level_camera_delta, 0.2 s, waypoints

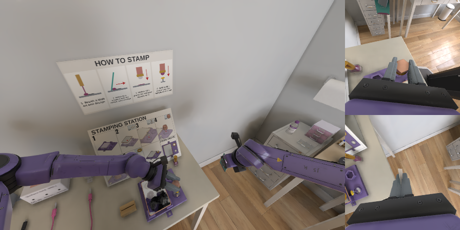R 245 547 333, -9 91 40, 98 0 21, 4. L 15 572 248, 77 64 -6, -8 0 -100, 30. Base. Camera 1465, 0 62 78, 100 0 0

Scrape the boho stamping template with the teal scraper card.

R499499499500500500496 L504506502500498500497 B500500500
